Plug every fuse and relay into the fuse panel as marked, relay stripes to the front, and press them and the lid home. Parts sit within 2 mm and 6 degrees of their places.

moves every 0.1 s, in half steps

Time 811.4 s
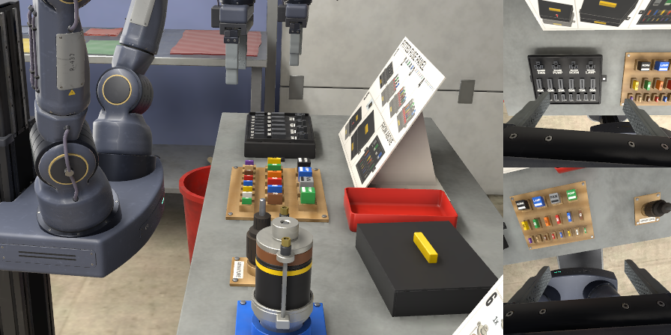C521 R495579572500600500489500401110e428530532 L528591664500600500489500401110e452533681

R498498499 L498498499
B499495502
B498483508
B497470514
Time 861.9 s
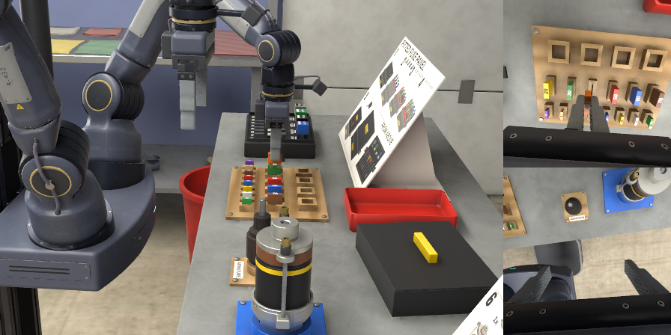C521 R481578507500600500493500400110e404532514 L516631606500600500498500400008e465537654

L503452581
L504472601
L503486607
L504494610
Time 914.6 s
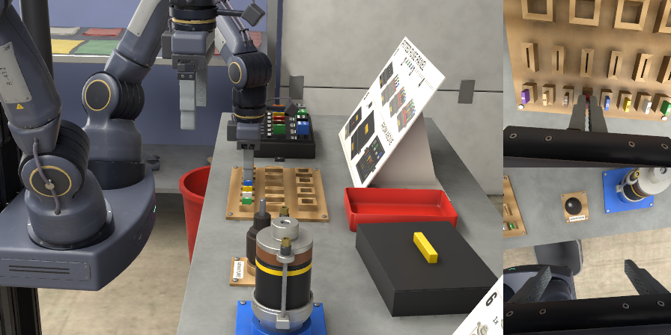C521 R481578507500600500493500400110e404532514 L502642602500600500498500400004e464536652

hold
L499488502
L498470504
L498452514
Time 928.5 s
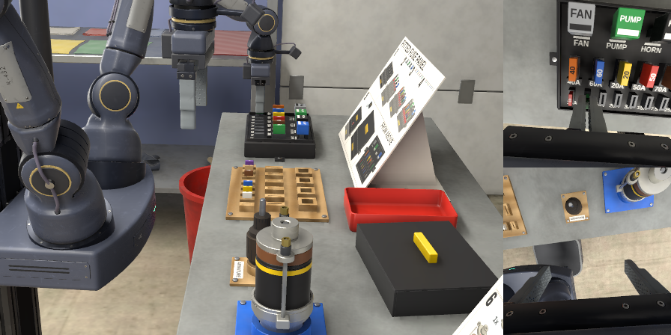C521 R481578507500600500493500400110e404532514 L509633696500600500498500400004e444534676

L498518499
L498518499
hold
hold
L496504498
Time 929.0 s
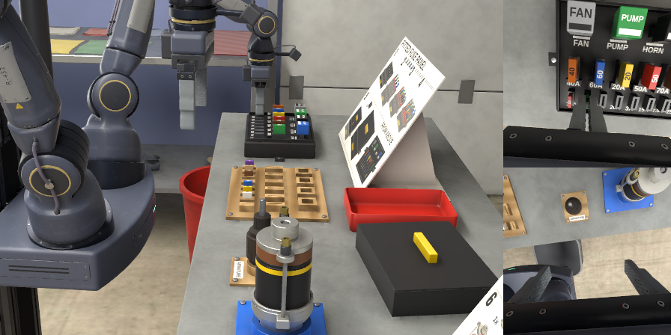C521 R481578507500600500493500400110e404532514 L509634696500600500498500400004e445535677

L496498498
hold
hold
L496498498500500500512
hold
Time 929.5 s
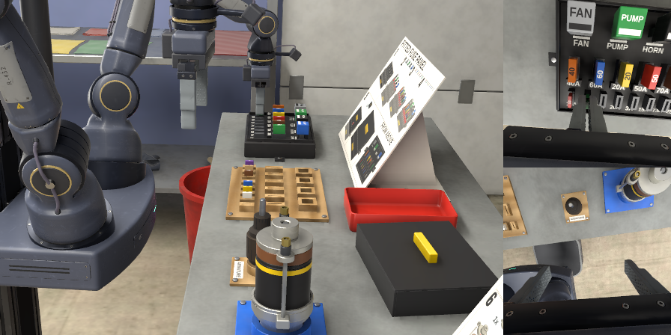C521 R481578507500600500493500400110e404532514 L509634696500600500498500400004e444535676

hold
hold
L498494499
L500480496
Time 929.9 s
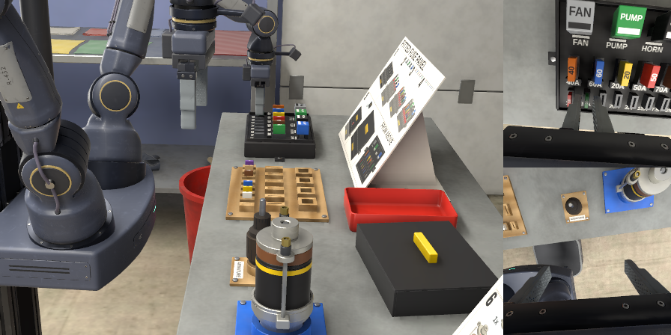C521 R481578507500600500493500400110e404532514 L508633696500600500498500400016e444535676

L497464486
L495466455
L491480423
L489492400
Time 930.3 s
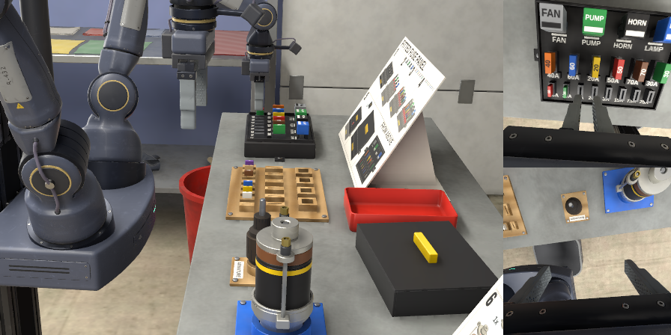C521 R481578507500600500493500400110e404532514 L508627684500600500498500400016e439533675

L489496391
L489498390
L488498387
L487498384
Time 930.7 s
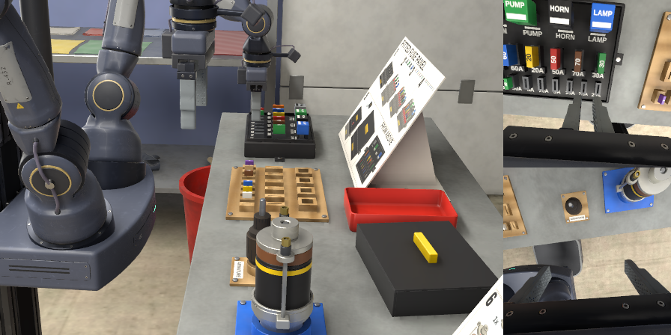C521 R481578507500600500493500400110e404532514 L506627660500600500498500400016e437532672

L488498387
L489500390
L489502385
L488504387
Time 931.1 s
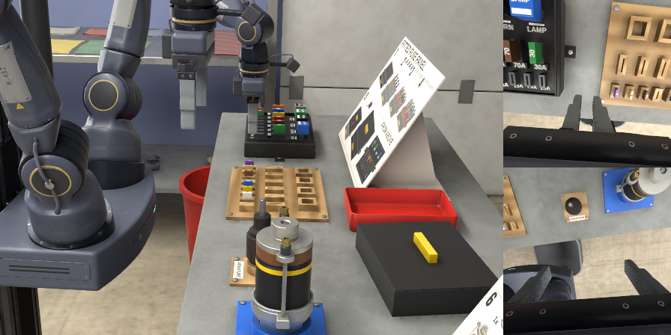C521 R481578507500600500493500400110e404532514 L504627639500600500498500400016e442531669

L488512393
L490526409e551508476
L491540427
L494548456
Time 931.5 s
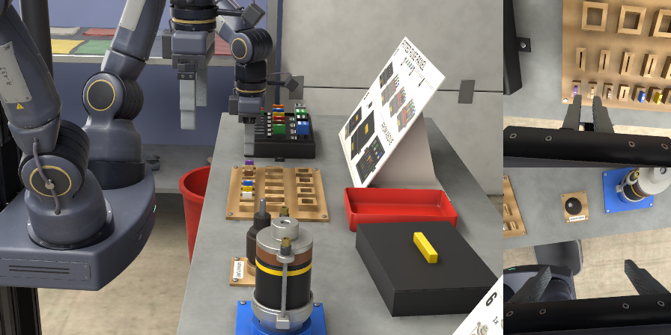C521 R481578507500600500493500400110e404532514 L502634618500600500498500400016e453533664

L496548483
L497540497
L498526499
L499512502
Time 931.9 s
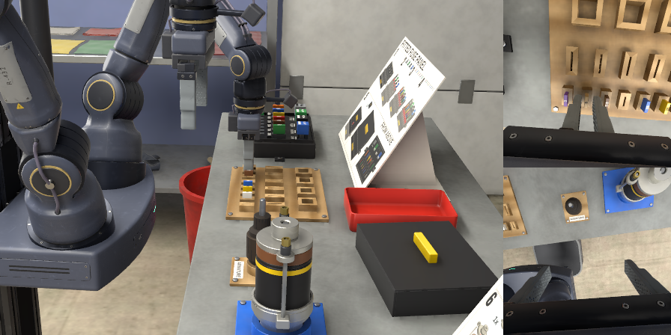C521 R481578507500600500493500400110e404532514 L502642617500600500498500400016e458535661

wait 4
L497500501
hold
hold
L499498502
hold
hold
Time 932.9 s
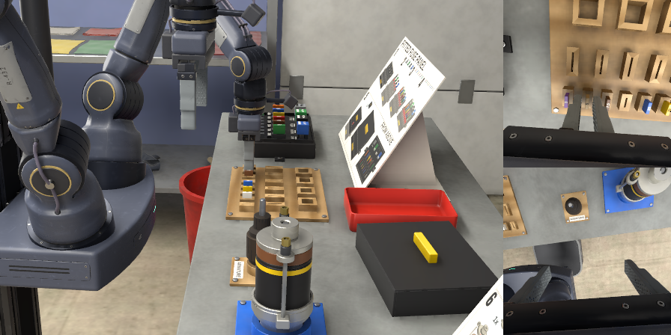C521 R481578507500600500493500400110e404532514 L502642617500600500498500400016e459535661

L497500501500500500484
hold
hold
hold
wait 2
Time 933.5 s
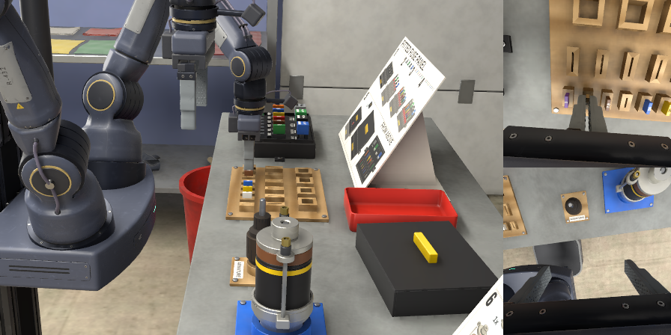C521 R481578507500600500493500400110e404532514 L502642617500600500498500400004e459535661

L497494501
L497480501
L498462504
L501446520
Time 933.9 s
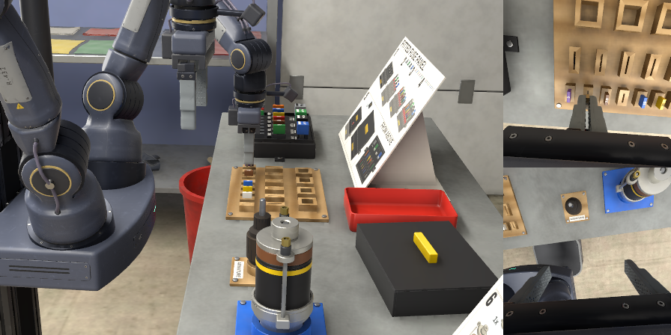C521 R481578507500600500493500400110e404532514 L502636618500600500498500400004e456534662

L502438542
L504450569
L508466592
L509482603
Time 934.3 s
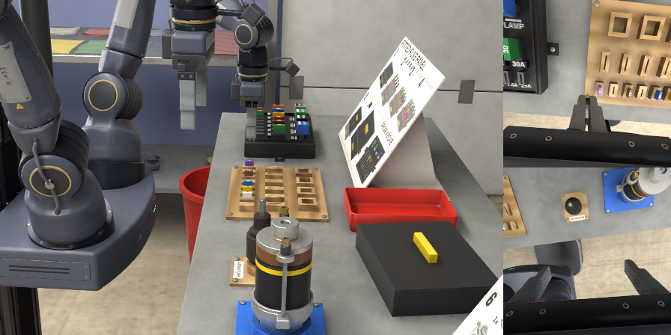C521 R481578507500600500493500400110e404532514 L503627634500600499498499400004e445532668

L507492603
L509496605
L508498607
L509500605
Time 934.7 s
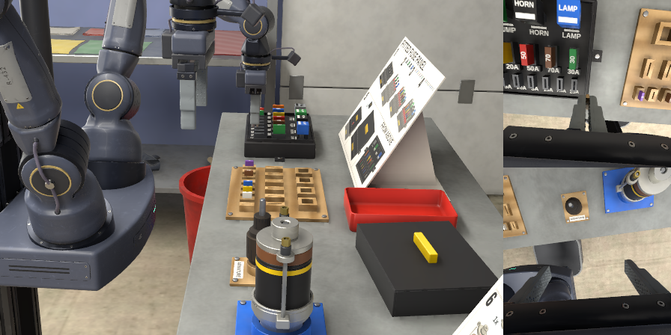C521 R481578507500600500493500400110e404532514 L505627656500600499498499400004e438532672

L509500605
L507500603
L507500603
L506502589
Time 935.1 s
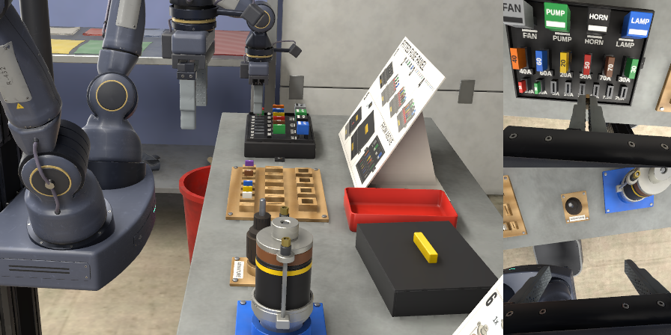C521 R481578507500600500493500400110e404532514 L507627678500600499498499400004e438532674

L505504576
L503508560
L502512546
L500514526
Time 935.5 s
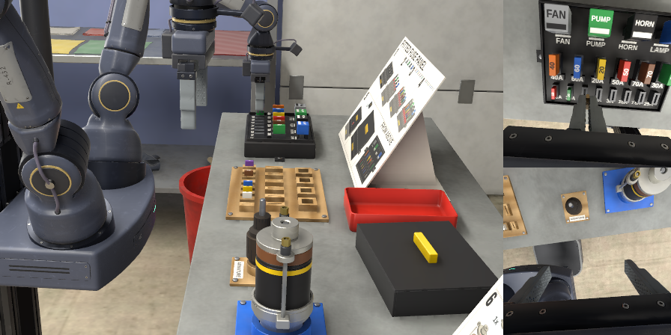C521 R481578507500600500493500400110e404532514 L508629690500600500498500400004e441533675

L499516508
hold
L498502499
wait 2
L498502499
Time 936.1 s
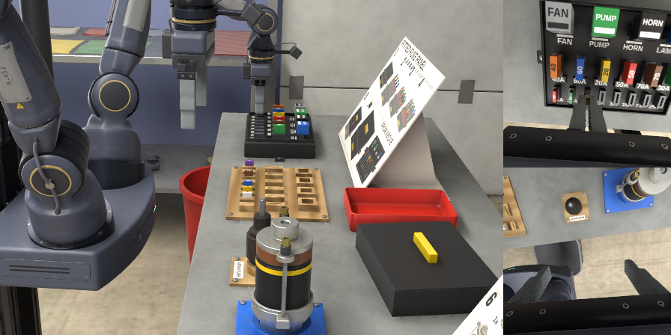C521 R481578507500600500493500400110e404532514 L508631690500600500498500400004e442534676

L497506501
L497508501
L498510499
L498514499
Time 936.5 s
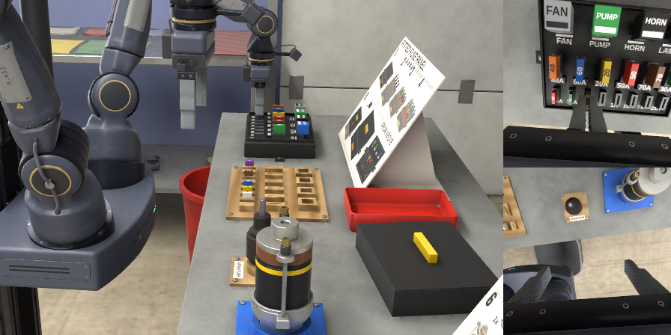C521 R481578507500600500493500400110e404532514 L508632690500600500498500400004e443534676

L498516499
L497518501
L497516501
L498512499
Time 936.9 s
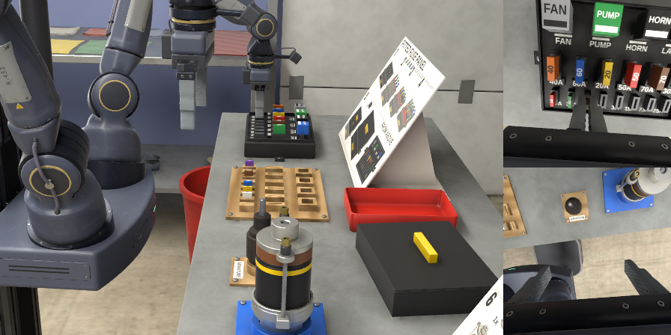C521 R481578507500600500493500400110e404532514 L508634690500600500498500400004e443534676

hold
hold
L498504499
L497498501
hold
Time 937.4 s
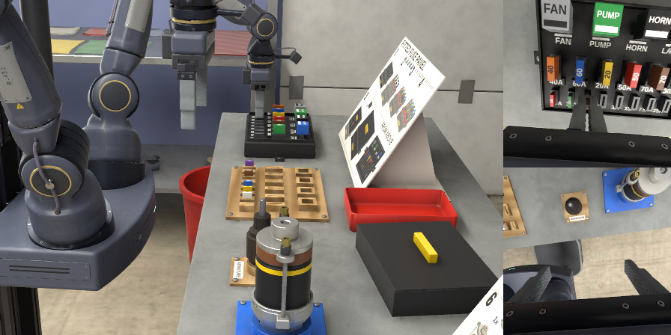C521 R481578507500600500493500400110e404532514 L508634690500600500498500400004e443534676

hold
L498498499500500500512
hold
hold
hold
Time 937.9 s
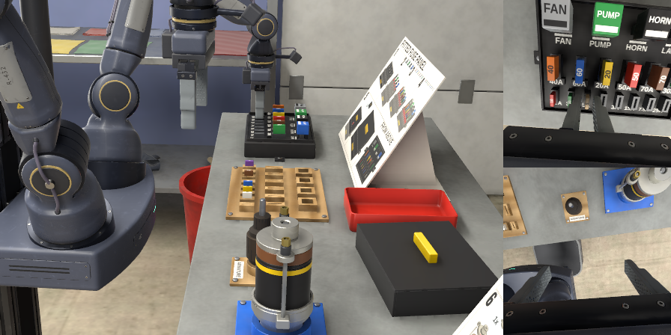C521 R481578507500600500493500400110e404532514 L508634690500600500498500400016e443534676

L498494499
L497480497
L497466486
L494468456
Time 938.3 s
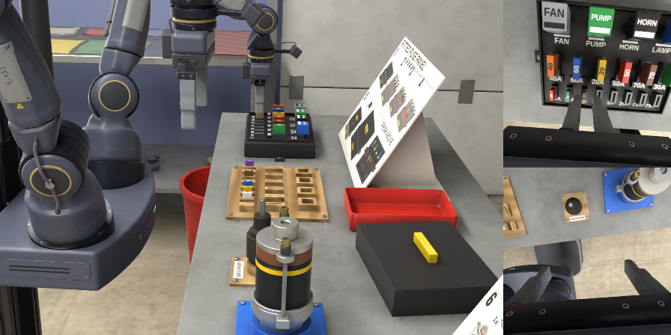C521 R481578507500600500493500400110e404532514 L508630689500600500498500400016e441533675

L493480423
L491490401
L490496392
L491498386
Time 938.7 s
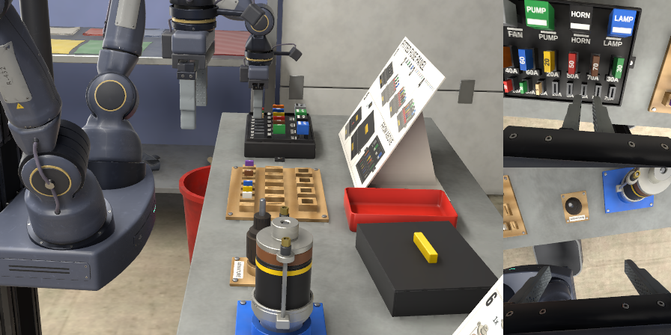C521 R481578507500600500493500400110e404532514 L507628667500600500498500400016e438532673

L491498386
L490498388
L488500387
L491500386
